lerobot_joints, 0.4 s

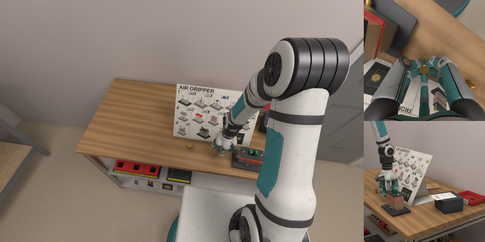R joints -9 34 129 0 17 -57, 440 58 42, 0 0 -100, 41 91 0, 20, tips 0 -17 147, 17 -6 146, 10 15 146, -11 15 146, -17 -6 146. Torso joints 782. Base. Camera 14 199 867, 56 9 -82, 16 -99 0
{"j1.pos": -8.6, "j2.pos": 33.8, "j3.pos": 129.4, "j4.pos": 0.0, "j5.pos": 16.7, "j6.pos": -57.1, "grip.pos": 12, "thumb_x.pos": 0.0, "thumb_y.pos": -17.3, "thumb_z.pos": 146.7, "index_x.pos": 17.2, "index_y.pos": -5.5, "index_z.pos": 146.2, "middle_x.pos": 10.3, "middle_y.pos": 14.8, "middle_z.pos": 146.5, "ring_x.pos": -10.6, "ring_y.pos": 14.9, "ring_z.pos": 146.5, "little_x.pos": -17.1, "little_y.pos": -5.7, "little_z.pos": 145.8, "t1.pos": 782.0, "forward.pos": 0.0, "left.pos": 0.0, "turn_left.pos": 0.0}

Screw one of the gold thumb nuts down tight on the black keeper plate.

{"j1.pos": -7.5, "j2.pos": 20.9, "j3.pos": 132.4, "j4.pos": -0.1, "j5.pos": 26.6, "j6.pos": -66.6, "grip.pos": 3, "thumb_x.pos": 0.0, "thumb_y.pos": -1.6, "thumb_z.pos": 137.8, "index_x.pos": -3.9, "index_y.pos": 1.3, "index_z.pos": 132.0, "middle_x.pos": -3.3, "middle_y.pos": -4.7, "middle_z.pos": 131.6, "ring_x.pos": 2.9, "ring_y.pos": -3.5, "ring_z.pos": 132.0, "little_x.pos": 2.4, "little_y.pos": 1.0, "little_z.pos": 133.2, "t1.pos": 782.1, "forward.pos": 0.0, "left.pos": 0.1, "turn_left.pos": 0.0}
